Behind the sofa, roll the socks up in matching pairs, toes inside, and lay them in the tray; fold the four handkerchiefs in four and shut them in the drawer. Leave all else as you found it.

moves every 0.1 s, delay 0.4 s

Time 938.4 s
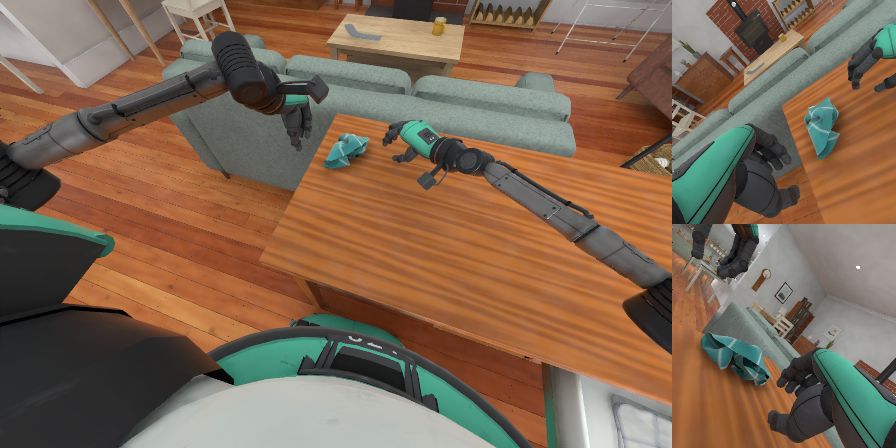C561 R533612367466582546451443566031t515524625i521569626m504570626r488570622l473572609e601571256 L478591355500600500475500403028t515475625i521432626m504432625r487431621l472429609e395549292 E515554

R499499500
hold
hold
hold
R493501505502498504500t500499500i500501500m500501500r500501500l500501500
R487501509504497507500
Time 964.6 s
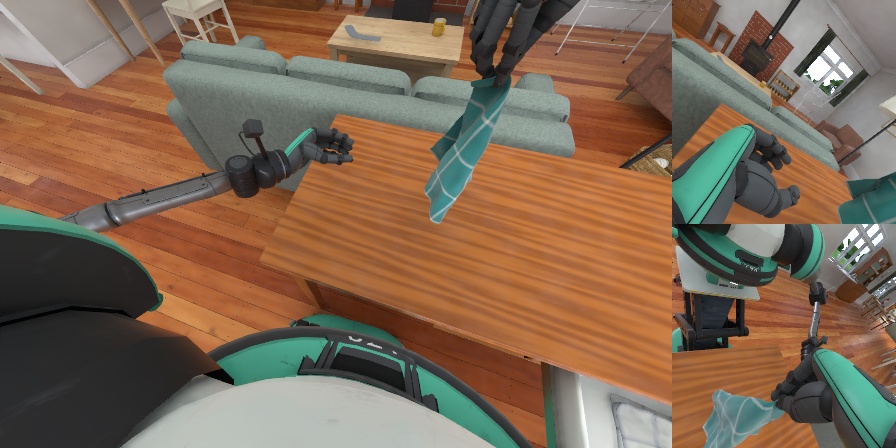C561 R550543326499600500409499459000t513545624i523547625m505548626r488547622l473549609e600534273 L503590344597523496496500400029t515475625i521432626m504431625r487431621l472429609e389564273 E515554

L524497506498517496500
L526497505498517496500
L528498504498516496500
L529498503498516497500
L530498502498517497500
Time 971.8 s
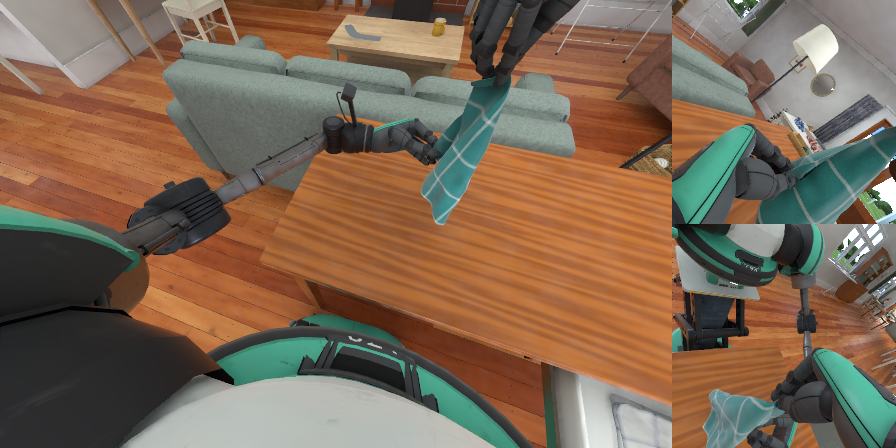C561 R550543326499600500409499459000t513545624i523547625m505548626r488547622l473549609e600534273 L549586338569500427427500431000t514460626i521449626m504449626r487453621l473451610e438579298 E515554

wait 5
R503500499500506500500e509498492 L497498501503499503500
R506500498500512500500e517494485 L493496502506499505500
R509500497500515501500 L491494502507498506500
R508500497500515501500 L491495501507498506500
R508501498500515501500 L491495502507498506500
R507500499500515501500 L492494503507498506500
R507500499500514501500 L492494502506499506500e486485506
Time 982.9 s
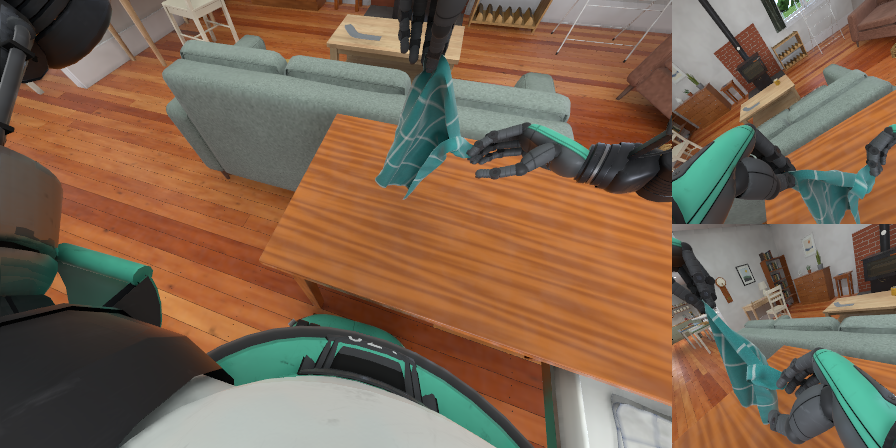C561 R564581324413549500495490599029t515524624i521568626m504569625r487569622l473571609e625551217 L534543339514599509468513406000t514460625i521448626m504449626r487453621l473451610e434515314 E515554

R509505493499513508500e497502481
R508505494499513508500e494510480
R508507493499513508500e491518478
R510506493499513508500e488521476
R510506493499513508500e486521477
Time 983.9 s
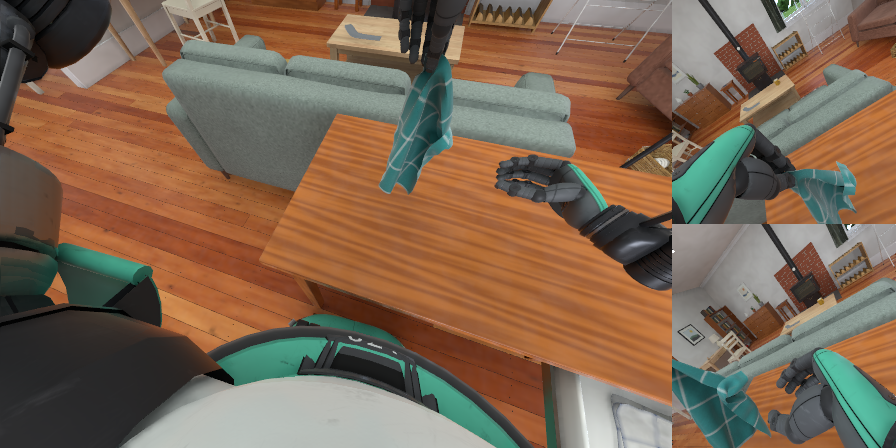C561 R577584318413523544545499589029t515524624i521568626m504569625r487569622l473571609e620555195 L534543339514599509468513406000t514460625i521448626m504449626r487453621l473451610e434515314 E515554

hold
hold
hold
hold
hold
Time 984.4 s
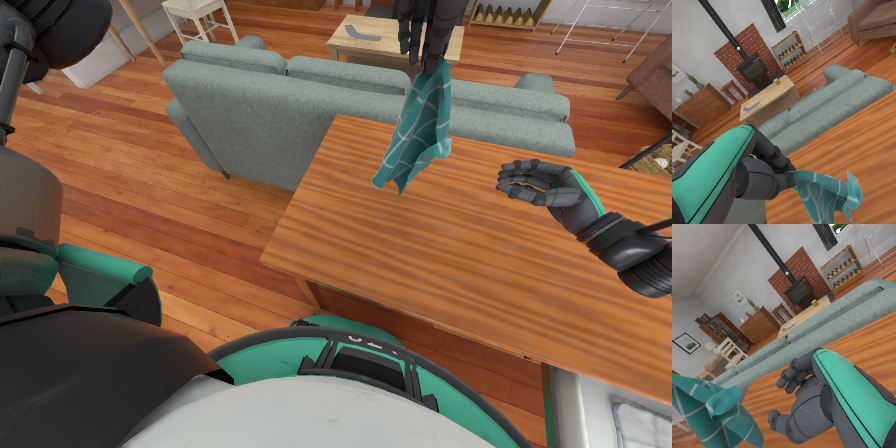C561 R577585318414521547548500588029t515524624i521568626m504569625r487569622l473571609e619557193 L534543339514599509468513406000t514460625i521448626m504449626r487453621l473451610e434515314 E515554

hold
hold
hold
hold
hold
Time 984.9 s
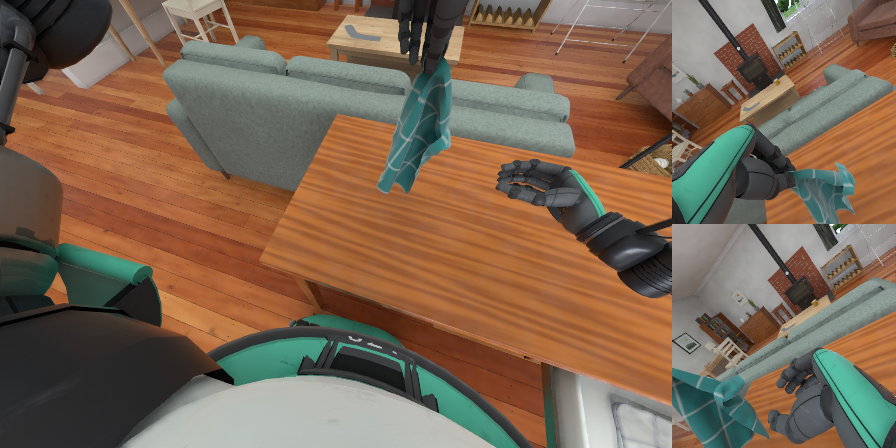C561 R577585318414521547548500588029t515524624i521568626m504569625r487569622l473571609e619557193 L534543339514599509468513406000t514460625i521448626m504449626r487453621l473451610e434515314 E515554

hold
hold
hold
hold
hold
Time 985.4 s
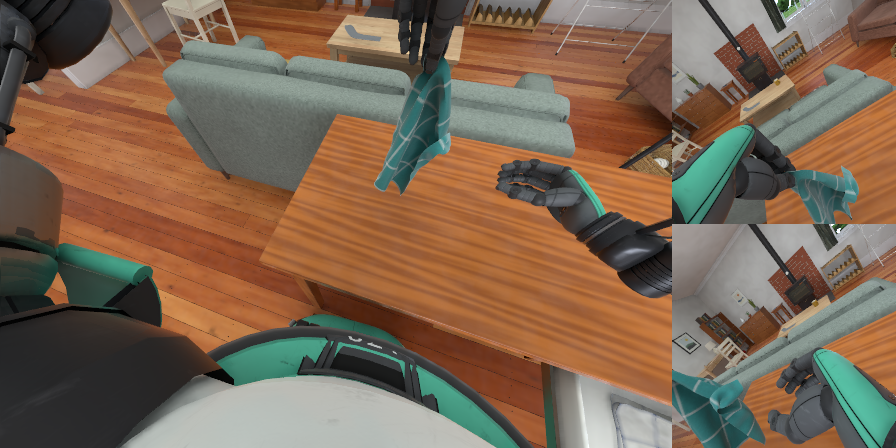C561 R577585318414521547548500588029t515524624i521568626m504569625r487569622l473571609e619557193 L534543339514599509468513406000t514460625i521448626m504449626r487453621l473451610e434515314 E515554

hold
hold
hold
hold
hold
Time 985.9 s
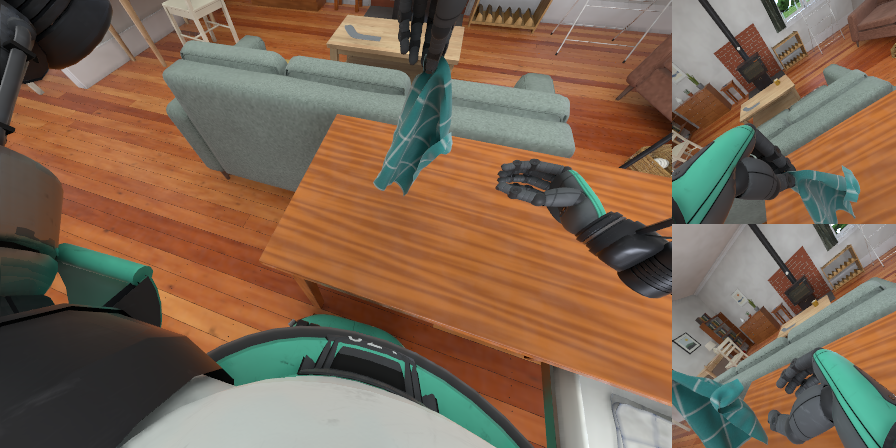C561 R577585318414521547548500588029t515524624i521568626m504569625r487569622l473571609e619557193 L534543339514599509468513406000t514460625i521448626m504449626r487453621l473451610e434515314 E515554

hold
hold
hold
hold
hold
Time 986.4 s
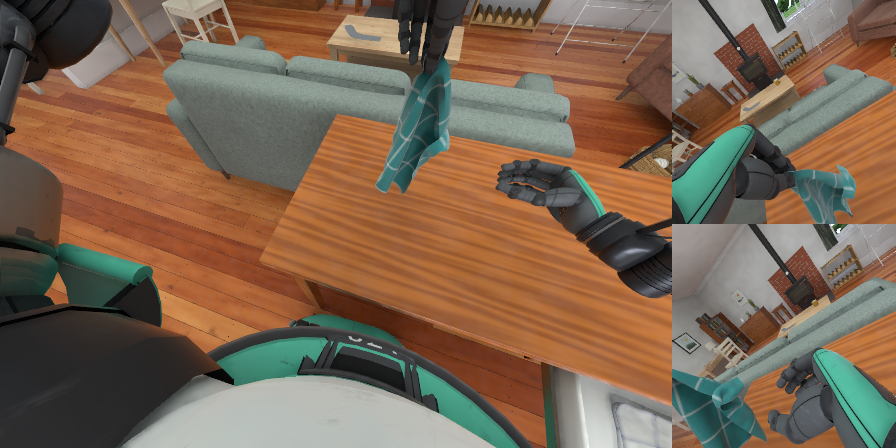C561 R577585318414521547548500588029t515524624i521568626m504569625r487569622l473571609e619557193 L534543339514599509468513406000t514460625i521448626m504449626r487453621l473451610e434515314 E515554

hold
hold
hold
hold
hold
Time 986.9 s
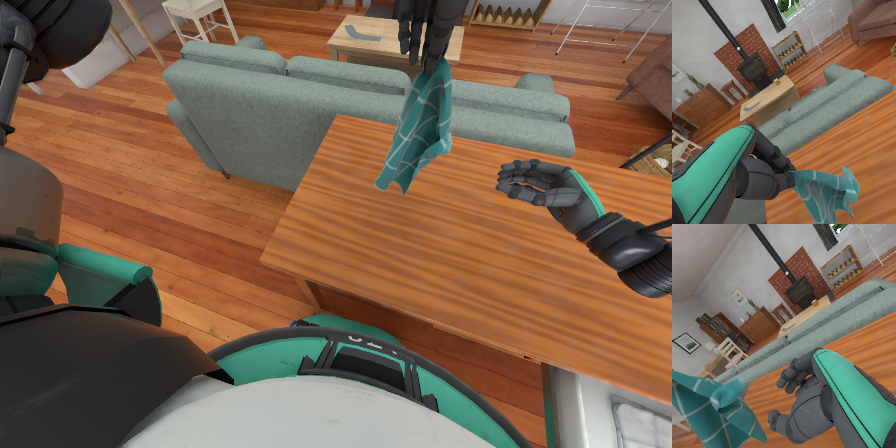C561 R577585318414521547548500588029t515524624i521568626m504569625r487569622l473571609e619557193 L534543339514599509468513406000t514460625i521448626m504449626r487453621l473451610e434515314 E515554

hold
hold
hold
hold
hold
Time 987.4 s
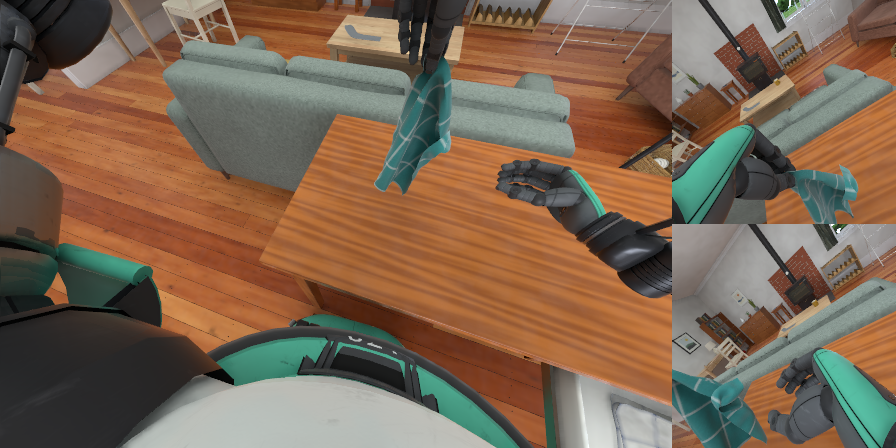C561 R577585318414521547548500588029t515524624i521568626m504569625r487569622l473571609e619557193 L534543339514599509468513406000t514460625i521448626m504449626r487453621l473451610e434515314 E515554

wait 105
R498495500500499499500t500502501i500497500m500497500r500497500l500497500 L500499501500505500500
R497490501500498499500t500502500i500497499m500499500 L501499502500510501500
R496488502499497499500t500508498i500494498m500497499 L500498503500513501500
R495488502499497499500t500502500i500499500m500499500 L500498503500513501500
R495488502500497499500t500507499i500497500m500498500e504493504 L500498503500513501500
R495489502500497499500t501511498i500495499m500497499e503496504 L501499502500513501500e493503498
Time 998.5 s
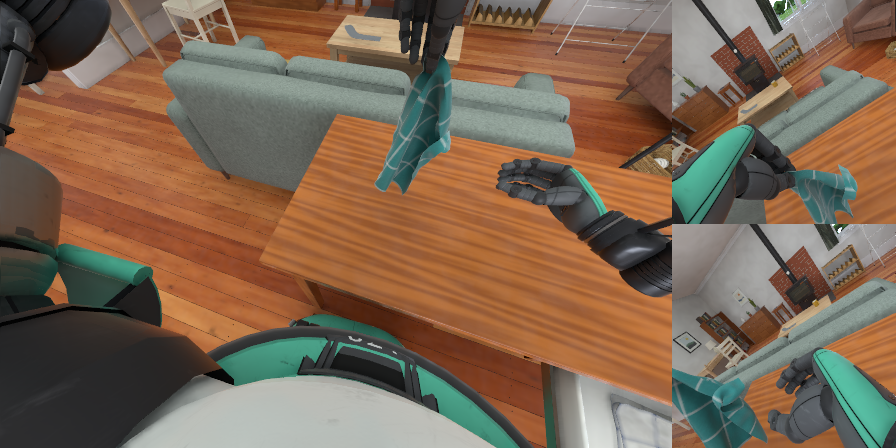C561 R577584318414521546547500588029t515524624i521568626m504568625r487569622l472571609e620556194 L534543339514599509465513407000t514460626i521448626m504449626r487453621l473451610e434515314 E515554

R496489502500497499500t500498500i500502500m499500500 L501499503500513501500
R496489502500497499500m500501500 L501498503500513501500
R495489502500497499500t499492502i500505501 L500498502500513501500
R495490502499497499500 L500498502500513501500
R495490502e502495504 L501498502500513501500
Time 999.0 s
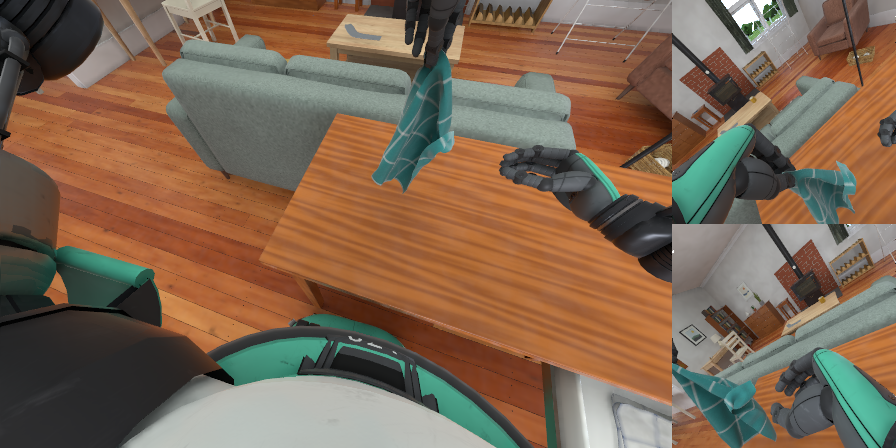C561 R574578319412523541542500591012t516535623i521561624m504564625r487567622l473568609e622551196 L534542341513599505442512419000t514460625i521448626m504449626r487453621l473451610e430517314 E515554

R494490502500498500500e502496503 L501499503500513501500
R494489502500497500500e502496505 L501498502500513501500
R494490502500497499500 L501498502500513501500
R494490502500497499500 L501498502500513501500
R494490502500497500500 L501499502500513501500
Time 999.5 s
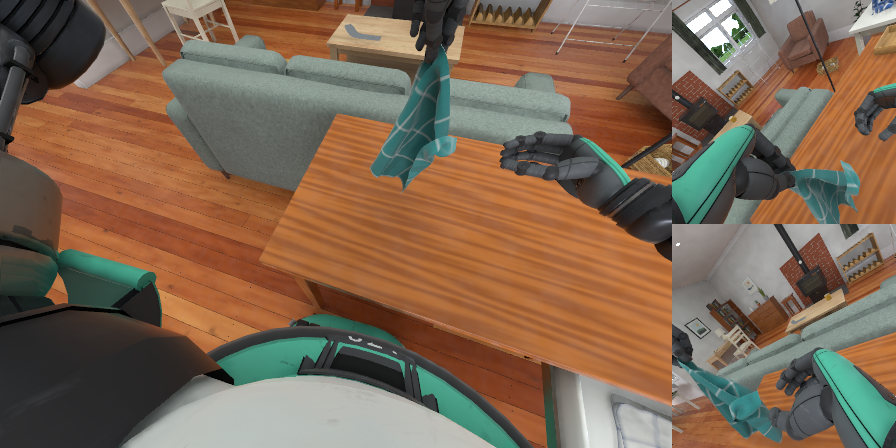C561 R572573320410525537538500592023t515528624i521566625m504566625r487567622l473568609e624546199 L535542342512599502426511434000t514460625i521449626m504449626r487453621l473451610e429520314 E515554

R494490503500497500500 L501498502501513501500
R494491503500497499500 L501498502501513501500
R494491503e501500504 L500499502500513501500
R494491502500498500500 L500499502500512501500
R496494501 L501499501500508501500
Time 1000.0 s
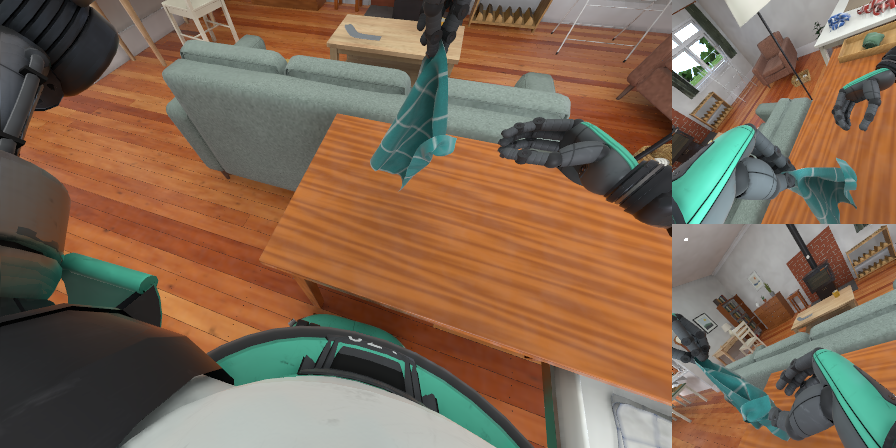C561 R568567321408525531532500595023t515528625i521566625m504566625r487567622l473568609e625543202 L535541343510600500411509455000t514460625i521449626m504449626r487453621l473451610e430522314 E515554

hold
R500500500
hold
hold
hold
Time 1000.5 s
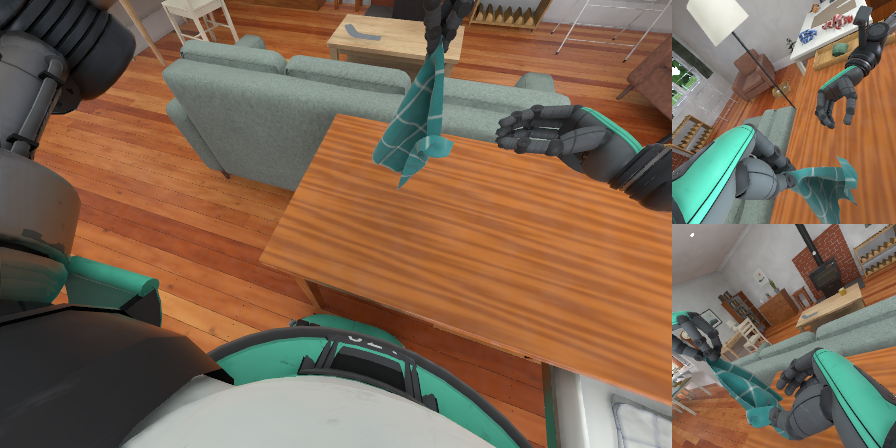C561 R565563322408526528529500596023t515528625i521566625m504566625r487567622l473568609e626543204 L535540344508600499404507473000t514460625i521449626m504449626r487453621l473451610e433523315 E515554

hold
hold
hold
hold
hold
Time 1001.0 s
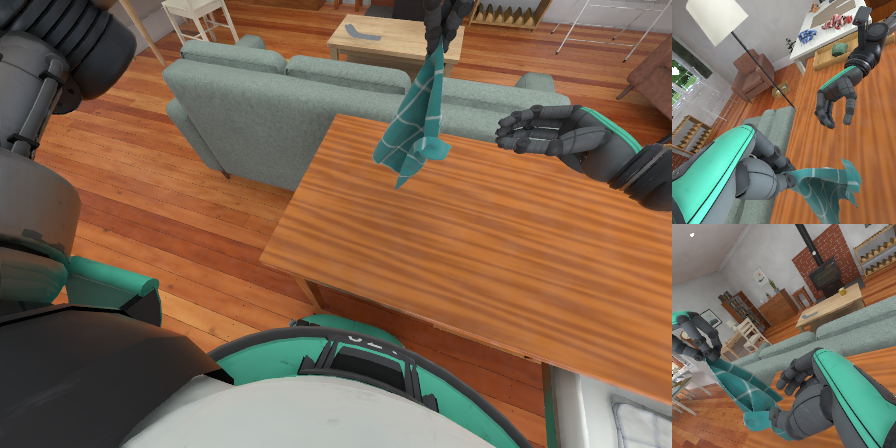C561 R566563322408526528529500596023t515528625i521566625m504566625r487567622l473568609e626543204 L535540344508600499404507473000t514460625i521449626m504449626r487453621l473451610e433523315 E515554

hold
hold
hold
hold
hold
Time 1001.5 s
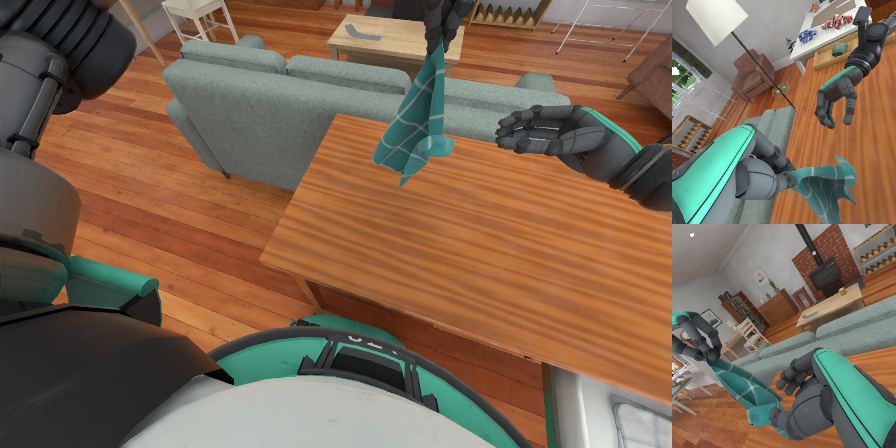C561 R565563322408526528529500596023t515528625i521566625m504566625r487567622l473568609e626543204 L535540344508600499404507473000t514460625i521449626m504449626r487453621l473451610e433523315 E515554

hold
hold
hold
hold
hold
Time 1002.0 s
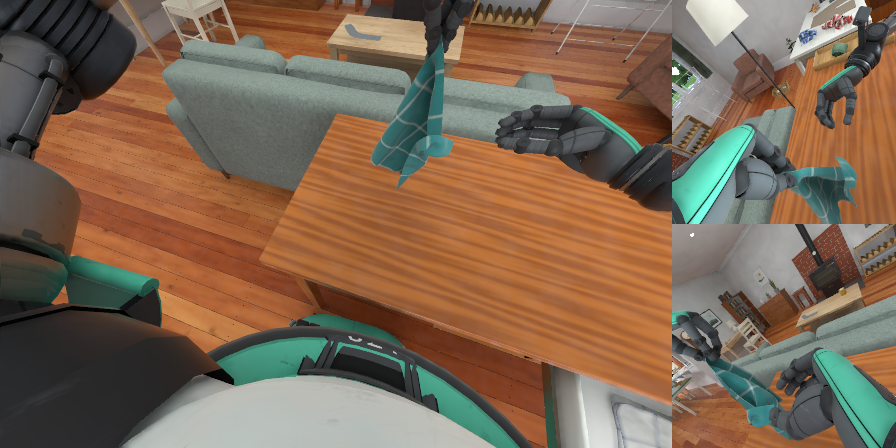C561 R565563322408526528529500596023t515528625i521566625m504566625r487567622l473568609e626543204 L535540344508600499404507473000t514460625i521449626m504449626r487453621l473451610e433523315 E515554

hold
hold
hold
hold
hold
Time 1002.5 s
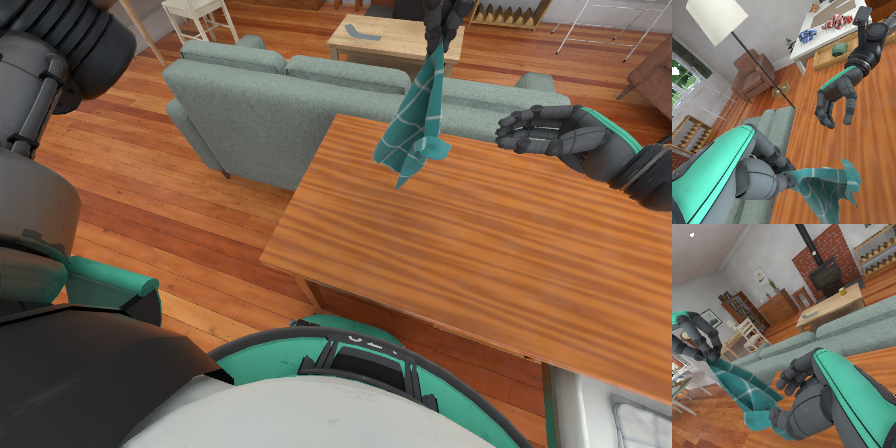C561 R565563322408526528529500596023t515528625i521566625m504566625r487567622l473568609e626543204 L535540344508600499404507473000t514460625i521449626m504449626r487453621l473451610e433523315 E515554

hold
hold
hold
hold
hold
hold
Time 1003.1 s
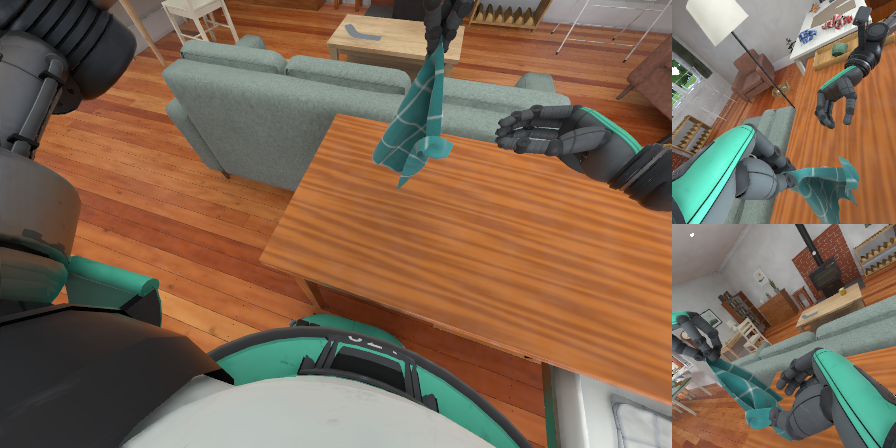C561 R565563322408526528529500596023t515528625i521566625m504566625r487567622l473568609e626543204 L535540344508600499404507473000t514460625i521449626m504449626r487453621l473451610e433523315 E515554

hold
hold
hold
hold
hold
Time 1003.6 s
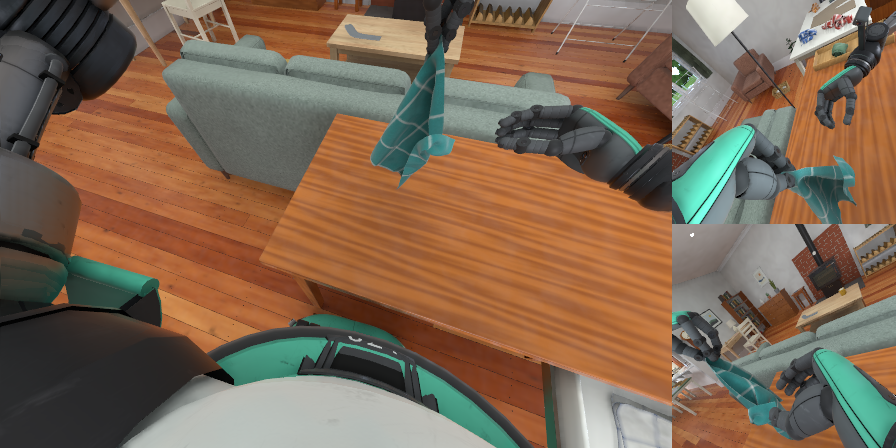C561 R565563322408526528529500596023t515528625i521566625m504566625r487567622l473568609e626543204 L535540344508600499404507473000t514460625i521449626m504449626r487453621l473451610e433523315 E515554

hold
hold
hold
hold
hold
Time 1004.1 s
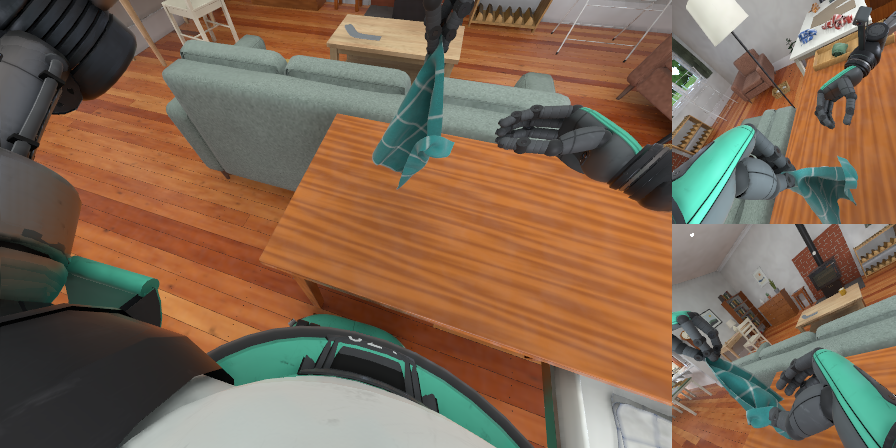C561 R565563322408526528529500596023t515528625i521566625m504566625r487567622l473568609e626543204 L535540344508600499404507473000t514460625i521449626m504449626r487453621l473451610e433523315 E515554

hold
hold
hold
hold
hold
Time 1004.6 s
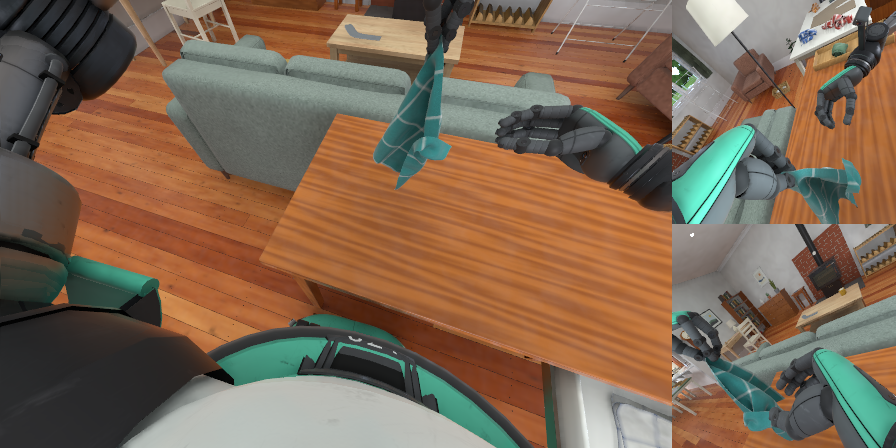C561 R565563322408526528529500596023t515528625i521566625m504566625r487567622l473568609e626543204 L535540344508600499404507473000t514460625i521449626m504449626r487453621l473451610e433523315 E515554

hold
hold
hold
hold
hold
